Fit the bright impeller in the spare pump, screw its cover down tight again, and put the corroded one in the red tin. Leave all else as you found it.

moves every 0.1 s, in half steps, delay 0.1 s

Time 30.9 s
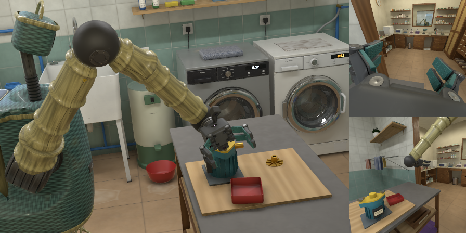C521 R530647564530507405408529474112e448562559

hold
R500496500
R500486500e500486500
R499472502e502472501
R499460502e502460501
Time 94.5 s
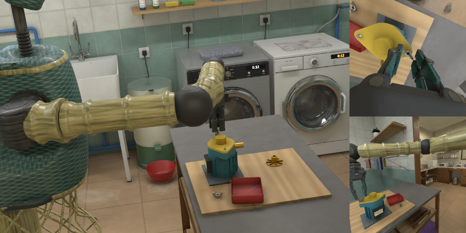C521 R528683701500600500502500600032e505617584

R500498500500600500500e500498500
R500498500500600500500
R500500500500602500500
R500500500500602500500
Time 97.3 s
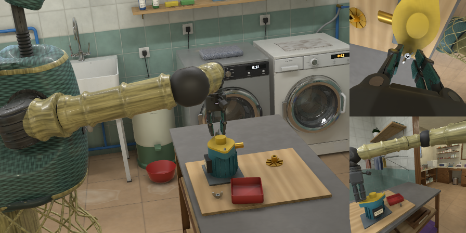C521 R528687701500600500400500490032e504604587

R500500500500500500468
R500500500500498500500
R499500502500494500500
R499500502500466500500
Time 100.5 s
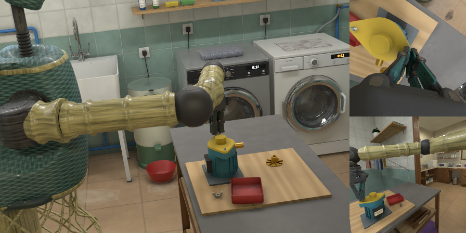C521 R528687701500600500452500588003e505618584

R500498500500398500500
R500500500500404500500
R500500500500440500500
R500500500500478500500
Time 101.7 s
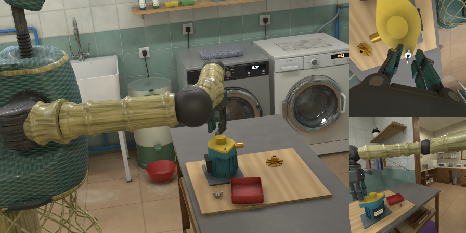C521 R528683701500600500421500561032e505618584

R498494499500602500500
R500496500500602500500e499492502
R500498500499602502500
R500500500499602502500
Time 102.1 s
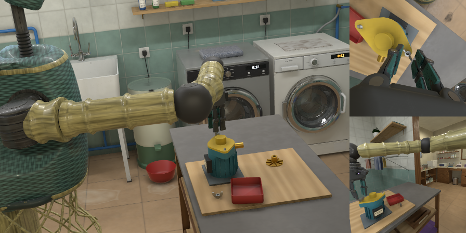C521 R528682701500600500484500599032e505615584

R500500500500600500500e501494504
R499500502500600500500
R500500500500602500500
R500500500500602500500
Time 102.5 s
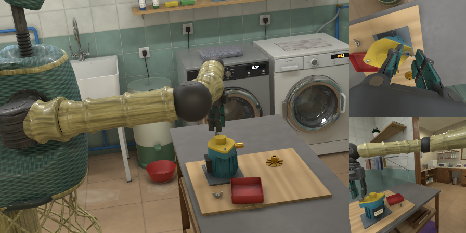C521 R528682701500600500556500583032e505613585

R498500499500602500500e500496500
R499498502500602500500
R500500500500600500500
R500500500500600500500
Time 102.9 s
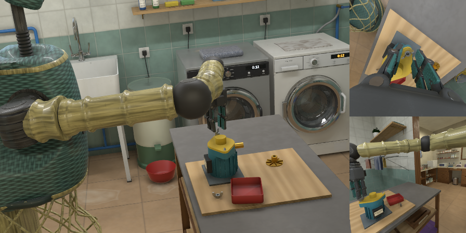C521 R528682701500600500598500521032e505611585

R500498500500600500500
R500498500500602500500e499488504
R497500501500602500500
R499500502500602500500
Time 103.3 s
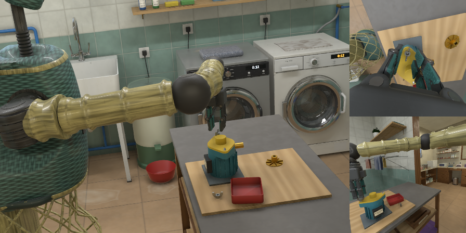C521 R528682701500600500586500449032e504608585

R500498500500602500500e499492502
R500500500500600500500
R500502500500602500500
R500500500500602500500
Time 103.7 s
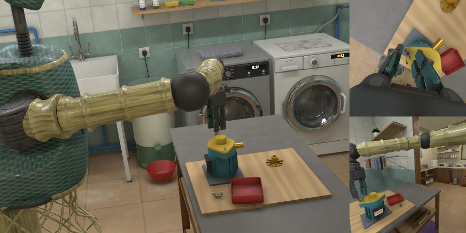C521 R528682701500600500527500404032e504606586

R497498501500602500500
R497498501500600500500
R500498500500600500500e497486501
R500500500500602500500
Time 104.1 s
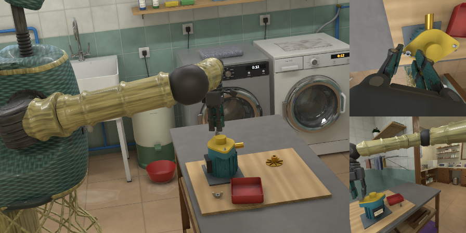C521 R528682701500600500454500411032e503601587

R500504500500602500500
R499508502500602500500
R499516502500588500500
R500522500500566500500e501502504
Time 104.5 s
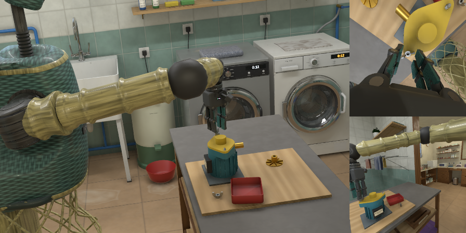C521 R528684702500600500405500467032e503598588

R501518498500538500500
R501508498500516500500
hold
hold
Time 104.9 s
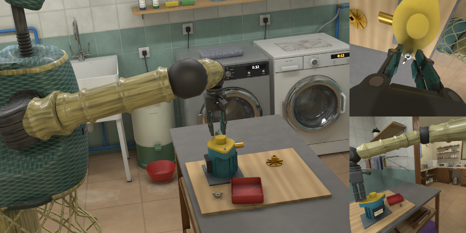C521 R528687701500600500400500492032e503598588

R497500501500498500468
R499500502500494500500
R500500500500486500500
R500500500500452500500
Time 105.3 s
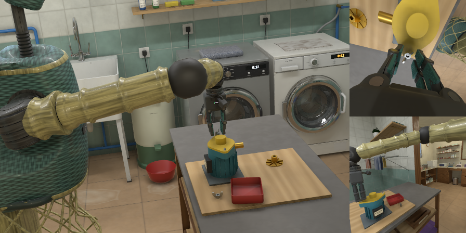C521 R528687702500600500401500488032e503599589

R498500499500418500500
R500500500500402500500
R500500500500398500500e505526493
R500500500500398500500
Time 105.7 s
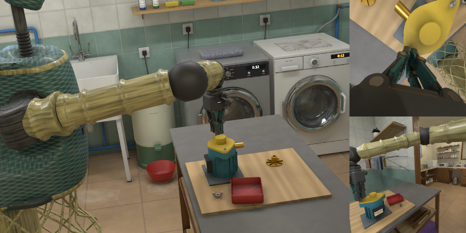C521 R528687701500600500425500434003e504602587

R500500500500398500500
R500500500500398500500
R501500503500398500500
R501500503500398500500e503524497
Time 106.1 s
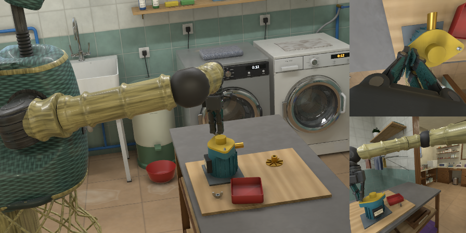C521 R527687701500600500491500400003e504606587

R501500503502398501500
R501500503502398501500
R501500503500398500500
R501500503500398500500
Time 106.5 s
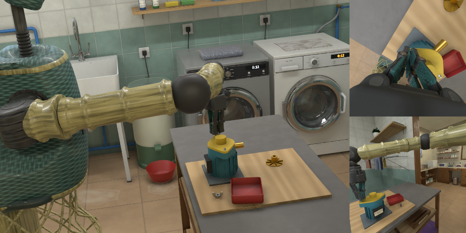C521 R527687701500600500562500422003e504609586

R501500503502398501500
R501500503502400501500e501516496
R499500502500398500500
R499500504500398500500
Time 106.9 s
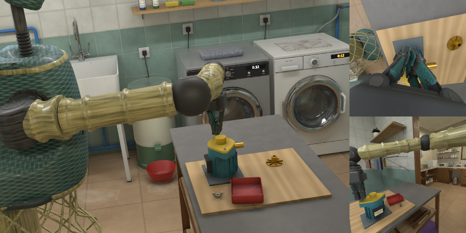C521 R528686701500600500599500486003e505612585

R499500504502398501500e502516501
R499500504502398501500
R499500504502398501500
R499500504502398501500
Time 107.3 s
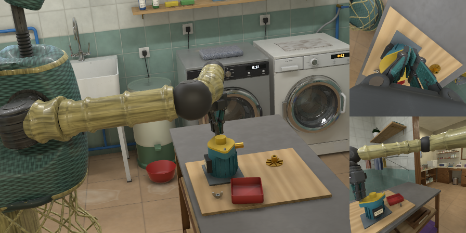C521 R528686701500600500582500558003e505614585

R499500504502398501500e501512498
R497500503502398501500
R497500501502398501500e500514494
R497500501502398501500
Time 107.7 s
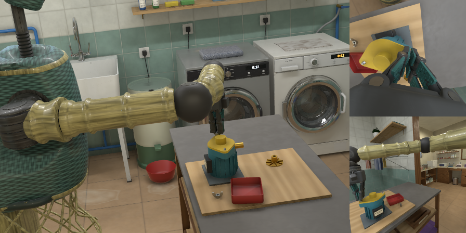C521 R528686701500600500519500598003e505616585

R497500501500398500500
R497500501500398500500
R497500501500398500500e501510498
R497500501500398500500
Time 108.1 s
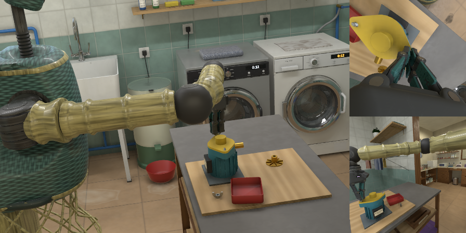C521 R528686701500600500446500584003e505617584

R497500501500398500500
R498500499500416500500e501512498
R498500499500456500500
hold
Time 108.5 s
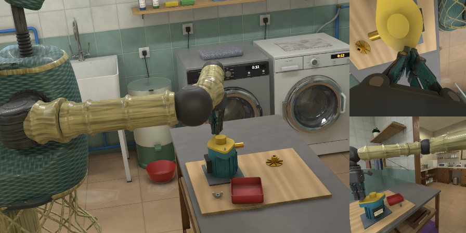C521 R528686702500600500406500534003e505619584

hold
R498498499500502500526
R498496499500506500500
R500488500500534500500
